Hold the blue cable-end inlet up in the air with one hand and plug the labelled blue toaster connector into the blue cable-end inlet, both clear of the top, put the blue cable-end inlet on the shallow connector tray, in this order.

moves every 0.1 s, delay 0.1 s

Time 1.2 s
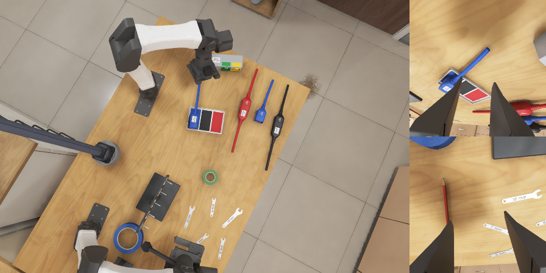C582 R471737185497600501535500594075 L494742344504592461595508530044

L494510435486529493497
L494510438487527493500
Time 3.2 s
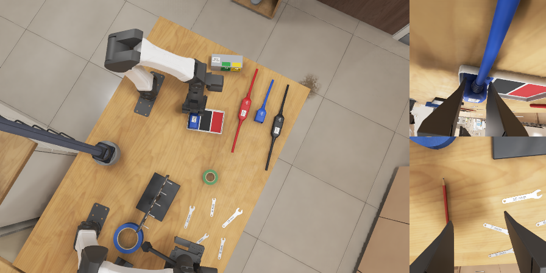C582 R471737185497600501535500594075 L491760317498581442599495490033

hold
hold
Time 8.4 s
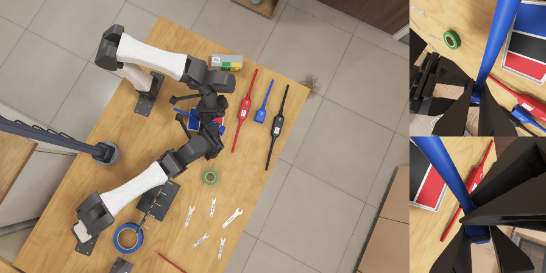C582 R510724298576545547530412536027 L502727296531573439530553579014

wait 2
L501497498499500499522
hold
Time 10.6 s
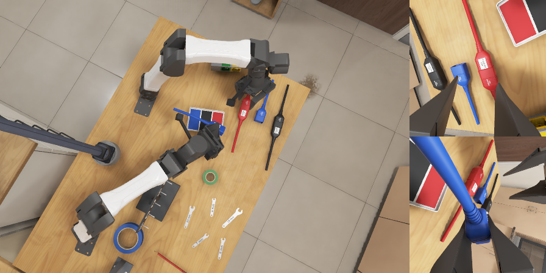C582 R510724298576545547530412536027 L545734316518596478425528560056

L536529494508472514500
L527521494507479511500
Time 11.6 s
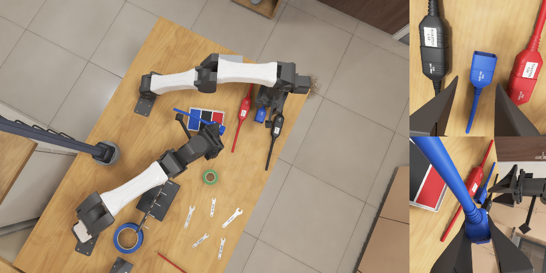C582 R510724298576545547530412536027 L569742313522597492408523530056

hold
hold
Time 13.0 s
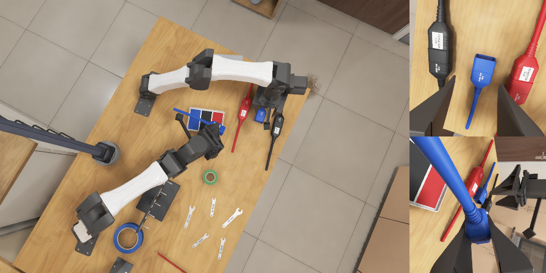C582 R510724298576545547530412536027 L562746311518598492406519527063

L497516500500500503500
L499518499500500503500
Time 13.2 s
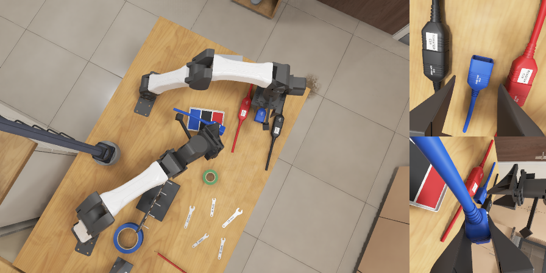C582 R510724298576545547530412536027 L561750312515599492405517527063

L499521497500500503500
L499523499500500503500
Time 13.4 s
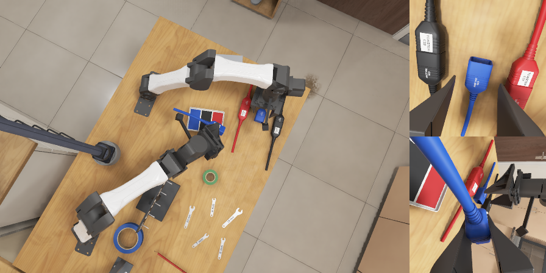C582 R510724298576545547530412536027 L561752311514599492405516527063

L498522500500500503500
L498519500
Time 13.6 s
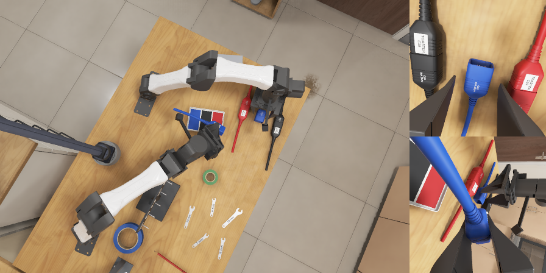C582 R510724298576545547530412536027 L561757312512599493405514527063

L499514498500500502500
L499510498
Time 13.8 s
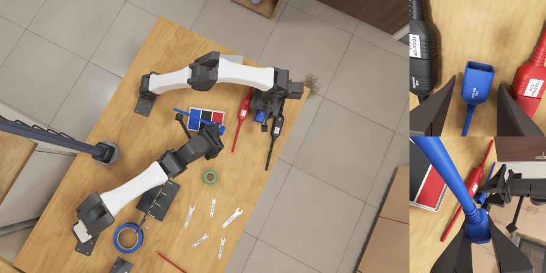C582 R510724298576545547530412536027 L561759311511599493405513527063

hold
hold
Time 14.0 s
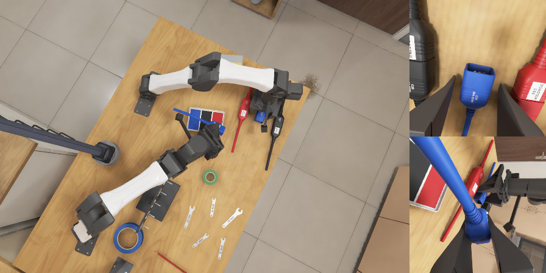C582 R510724298576545547530412536027 L561760311511599493405513527063

hold
L500503499500500501460
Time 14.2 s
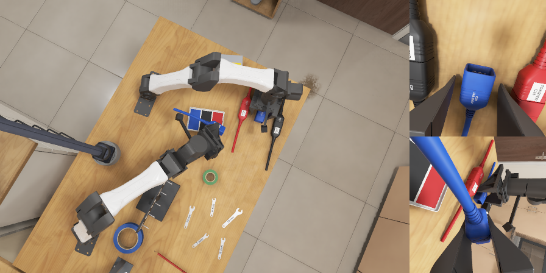C582 R510724298576545547530412536027 L561760311511599493405513527063

L500503499500500501460
L500502500500500500460
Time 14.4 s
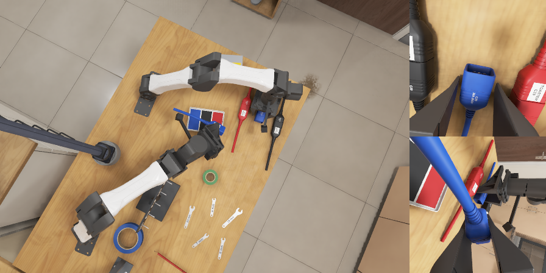C582 R510724298576545547530412536027 L561760311511599493405512527038

L500502500500500500490
R497501500499498500500 L500499498500500500490
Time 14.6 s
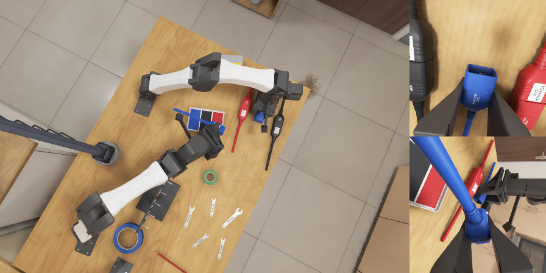C582 R510724298576545546530412536027 L561760311511599493405512527038

R492500499497495500500 L500493498500500500490
R483496498495490501500 L499483499500500499500
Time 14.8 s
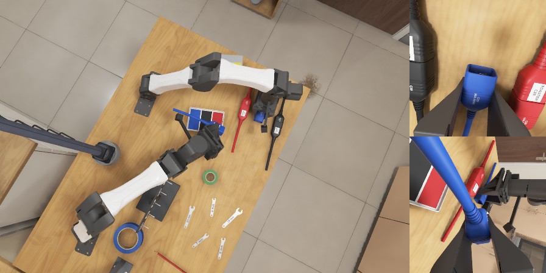C582 R509726298575547547530413539027 L561759311511599493404512527038

R474489495493484501500 L497473498499501497500
R469481493492480500500 L488465497498502495500
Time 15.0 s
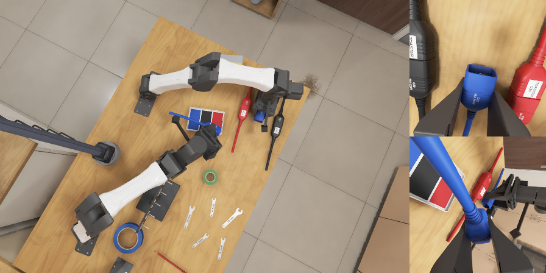C582 R502726296566553553526417550027 L560754311512599492405513528038

R467477491492477499500 L476459494497503493500
R466478490492476499500 L463458491495505492500
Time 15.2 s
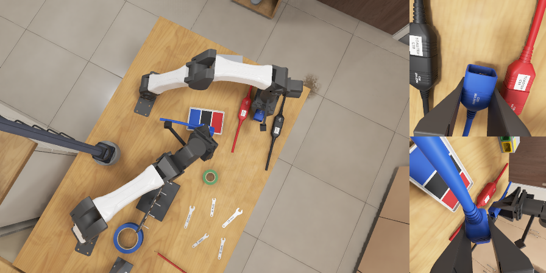C582 R498724295560556558521420556027 L556749311513599491405516529038

R463479490493474499500 L452459488494507491500
R462480491495474498500 L446464488493508490500
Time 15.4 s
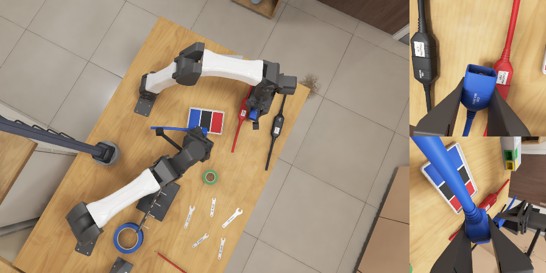C582 R490722293549560563511424564027 L547741309518597486408522532038

R461479491497474498500 L442470488493508490500
R461480490499474498500 L440475488493509491500
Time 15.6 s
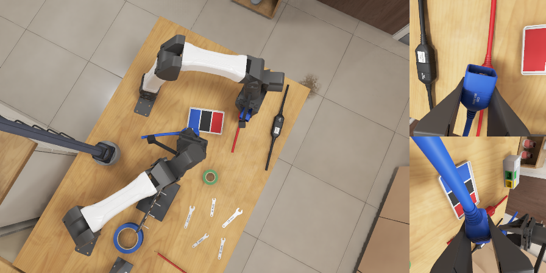C582 R482720291537562569499426567027 L535735307523595481411529536038

R461480489500474499500 L440478488492509491500
R460481489502474498500 L440478488492510490500
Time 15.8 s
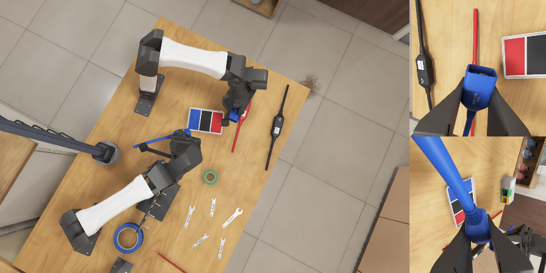C582 R475718289524563574487427567027 L523730305527593474415535539038

R459480489504474498500 L439478488492510489500
R460481490505475498500 L439478487492511489500
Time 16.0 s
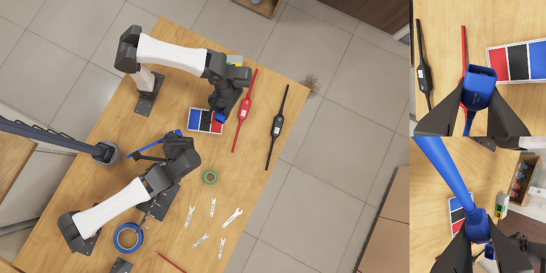C582 R467715287512562578475426563027 L510726303530590468420542543038

R463482492506477498500 L441479487491511488500
R473485496506482499500 L443480487491511488500
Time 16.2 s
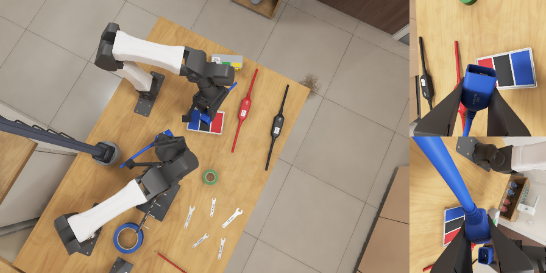C582 R459713285499560580465425556027 L498722301533585460427550546038

R485488501506487499500 L444480486492511489500
R495490505504492499500 L451482488493509491500
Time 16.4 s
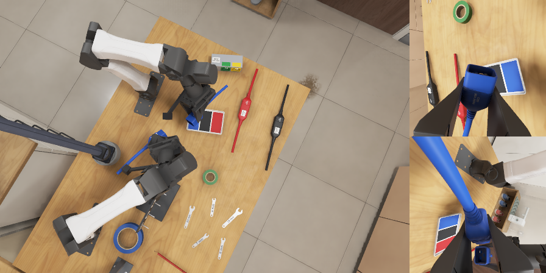C582 R456711285492557582460423550027 L487718298536581453434557548038

R501493507 L463486490494507493500
R502496506 L478492494496504495500
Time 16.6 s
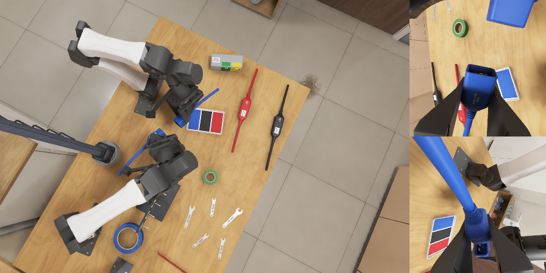C582 R456710286490556582458423548027 L478715297537577448439562549038

hold
L499498498499501498500
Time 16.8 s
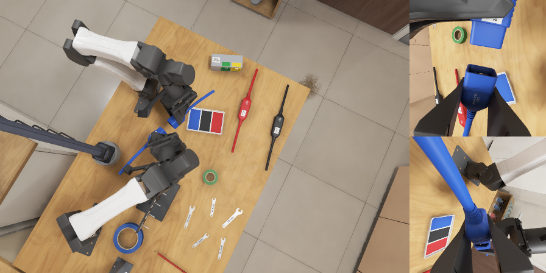C582 R457710287490556582458423548027 L476714296537576447440563549038

hold
hold
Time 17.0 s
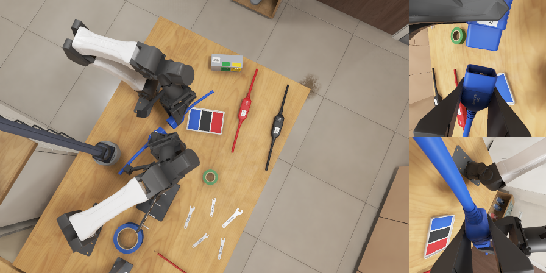C582 R457710287490556582458423548027 L476713296538576446441564549038

R500499503502500501500 L501504499
R501500504503500501500
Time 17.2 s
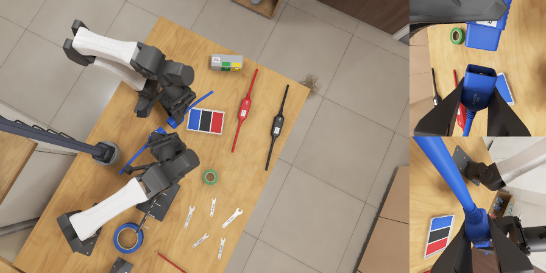C582 R457710287491556582458423548027 L476714296537576447441564549038

R502502506504500502500
R504503507504500503500
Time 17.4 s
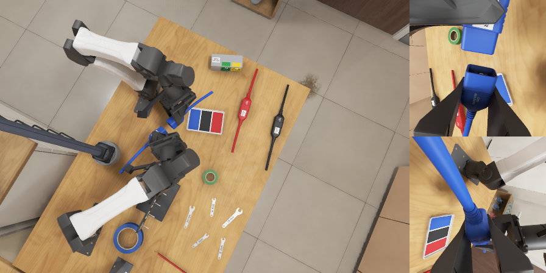C582 R458710288491554583459422546027 L476715296537576447440563549038

R505504508505500503500
R506504508505501503500
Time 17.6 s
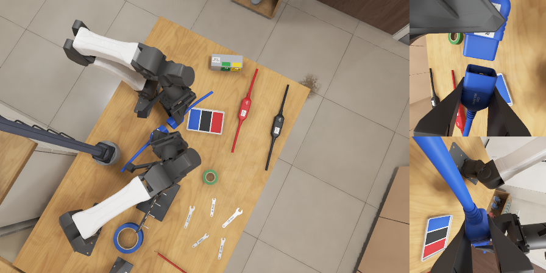C582 R459712289490552585460420545027 L476715296537576447440563549038

R505502506505501502500
R503500504
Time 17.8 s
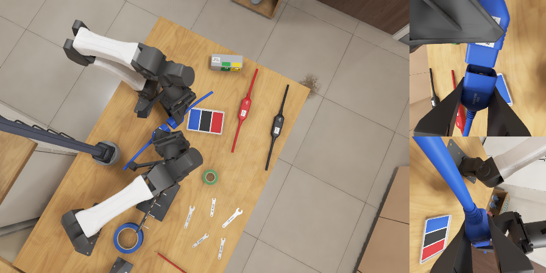C582 R461712290491550586461418543027 L476715296537576447440563549038

hold
hold
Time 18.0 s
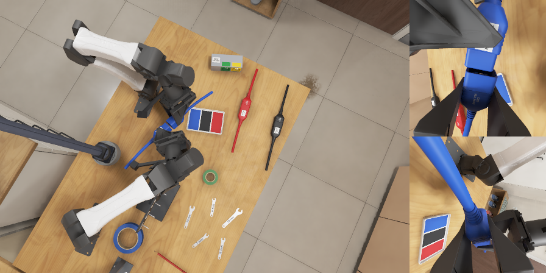C582 R461713291491549587461418542027 L476715296537576447440563549038

hold
R499500502502500502500
R498501503502499502500
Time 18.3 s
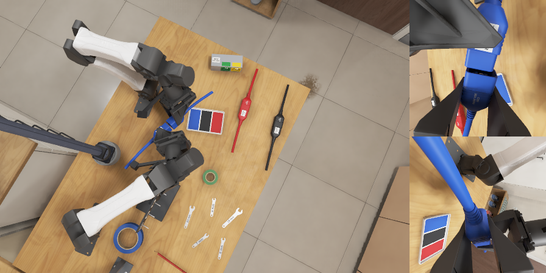C582 R461713291491549587461418542027 L476715296537576447440563549038

R498502502
R497500502502499501500
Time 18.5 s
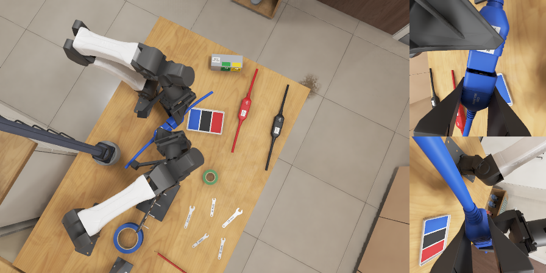C582 R460714292490548587462417541027 L476715296537576447440563549038

hold
hold
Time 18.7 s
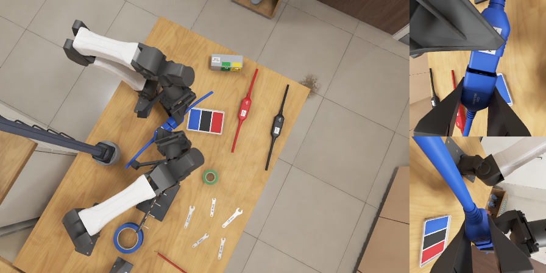C582 R460714292490548587462417541027 L476715296537576447440563549038

hold
R498495502
R498495502502500499500
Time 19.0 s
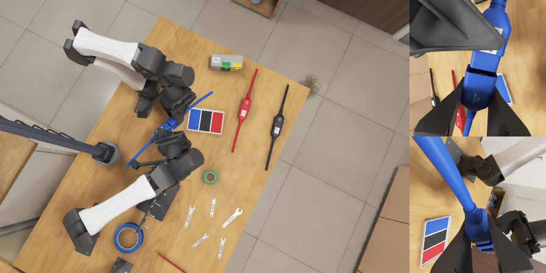C582 R460715292490548587463417541027 L476715296537576447440563549038

R500495503
R501496503501500500500
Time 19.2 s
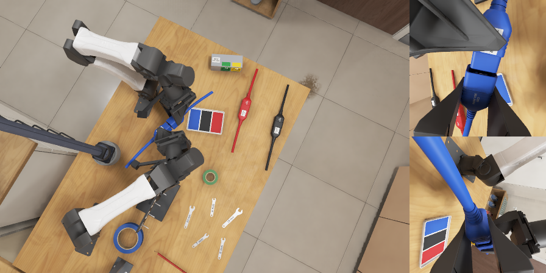C582 R460714292491548587462417541027 L476715296537576447440563549038

R501496503
R502497504
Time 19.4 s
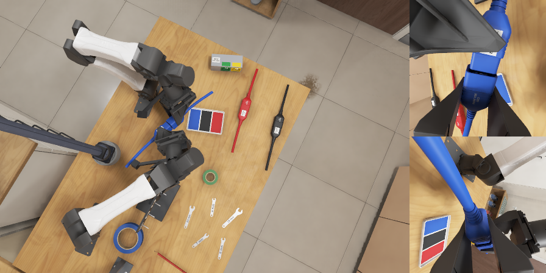C582 R461714292490548587462417541027 L476715296537576447440563549038

R502498504
R503498504
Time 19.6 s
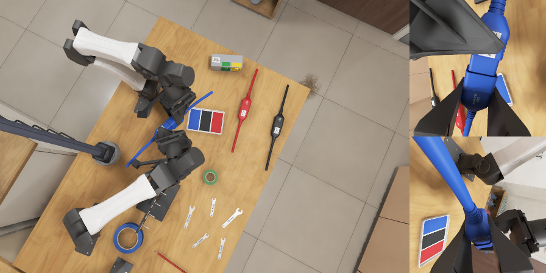C582 R461714293490548587462417541027 L476715296537576447440563549038

R507497505501501498500 L499496497498502500500
R510496506502501496500 L496496495497503501500
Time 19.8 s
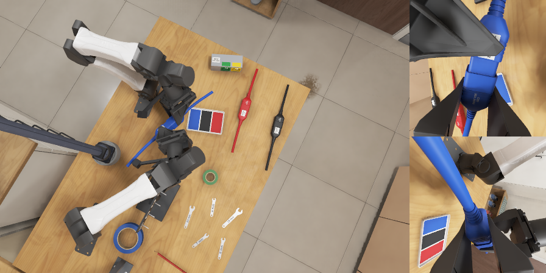C582 R462714293491548587462417541027 L476715296536576447440563550038

R509496505503501496500 L495495494
L495495495
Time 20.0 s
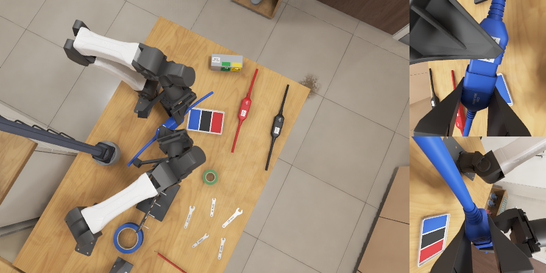C582 R463714293491548587462417541027 L476715296536577447440563550038

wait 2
R520493508504503491500 L483493489493507505500
R534491512506505485500 L471491483489511510500
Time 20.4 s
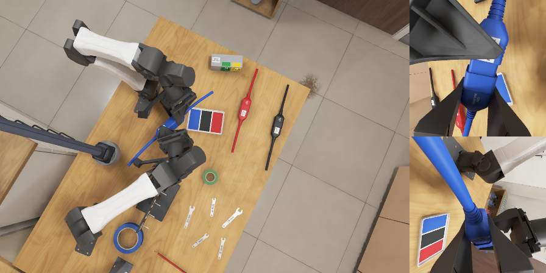C582 R463714293492548587462417541027 L476715296536577447440563550038

R550486518509508478500 L454485477484516516500
R565478523513511470500 L436478471477521522500
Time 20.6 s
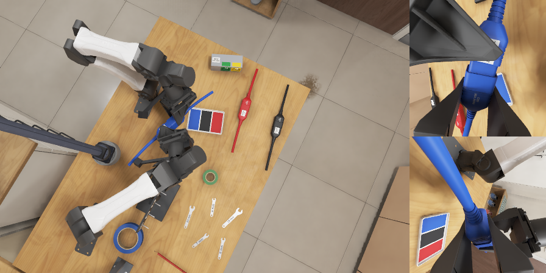C582 R464715293493548587461418542027 L475715296535577447439562550038

R580468526516515462500 L419471468471526529500
R595458530519518454500 L405463464465531535500
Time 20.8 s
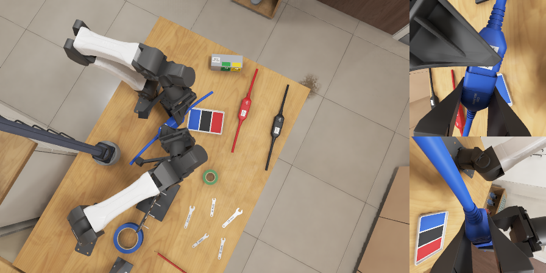C582 R466715294494548588461418542027 L474715296533578446438561550038

R602452533521520450500 L400458463462532538500
R604449535522520449500 L398454463461532539500
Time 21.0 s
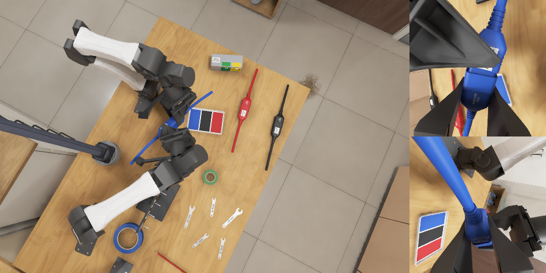C582 R467716294494548587460419543027 L474716295532578446438560550038

R500499500500500500500 L500499500500500500500
hold
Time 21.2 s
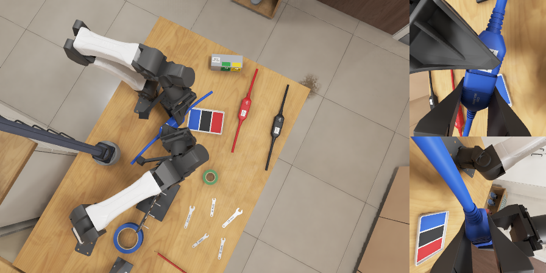C582 R466716294493549587461418543027 L474716296533578447438560550038

hold
hold
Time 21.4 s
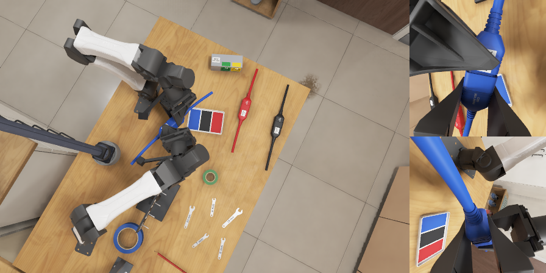C582 R465715294491548587463417542027 L475716296535578448438561550038

R508502500
R514500502501503493500 L486497496497505506500
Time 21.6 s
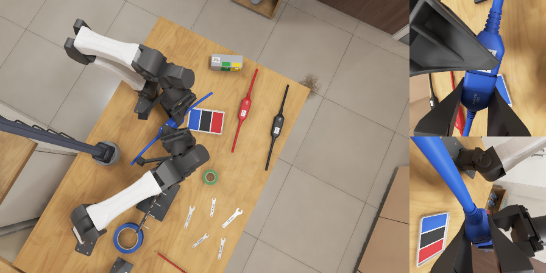C582 R465715294491548587462417541027 L476716295536577448439562549038

R527496505504505487500 L474493489492509510500
R539491509507507481500 L461488483488513514500
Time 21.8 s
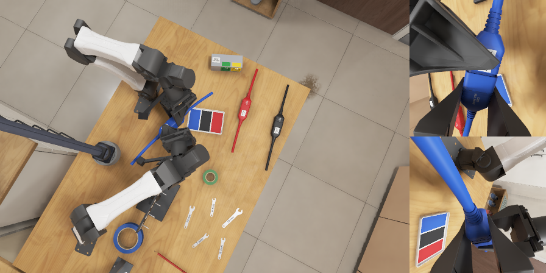C582 R465715294491548587462417541027 L476716295535577447439562550038

R550487512509509474500 L449485479483516518500
R560482515511511468500 L438480475479520523500
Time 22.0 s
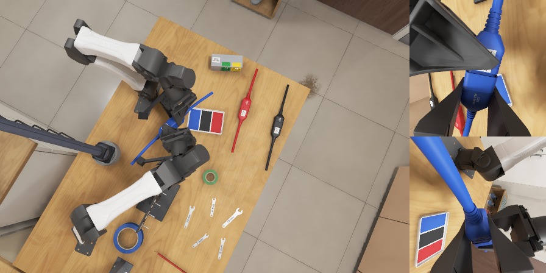C582 R466716294492548588462417541027 L475716295534578447439561551038

R570475518513513463500 L429474472475523526500
R578470521515515459500 L422468470471525529500
